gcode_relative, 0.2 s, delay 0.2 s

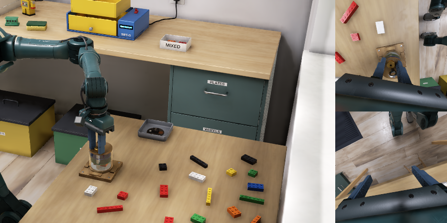R 341 -239 165, 0 0 -100, 0 100 0, 110. L 535 132 105, 0 0 -100, -96 27 0, 30. Base. Camera 1274 -1007 946, -36 81 -46, 90 43 5

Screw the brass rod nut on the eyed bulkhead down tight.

T2 G91 G1 X2.0 Y1.1 Z0.0 A0.0 B0.0 C25.5 S27.2
